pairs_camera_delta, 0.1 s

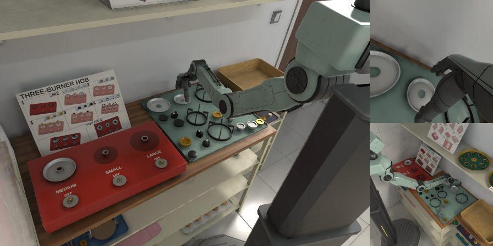R -13 -176 1500, -9 75 65, -35 -64 69, 115, tips 20 -12 148, 31 124 149, 8 125 150, -13 48 80. Base. Camera 909, 9 -75 -65

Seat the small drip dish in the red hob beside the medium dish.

position x=-1 y=+8 z=+7 thumb thumb_x=+0 thumb_y=+3 thumb_z=+1 index index_x=+0 index_y=-2 index_z=+1 middle middle_x=+0 middle_y=+0 middle_z=+0 ring ring_x=+0 ring_y=+0 ring_z=-1
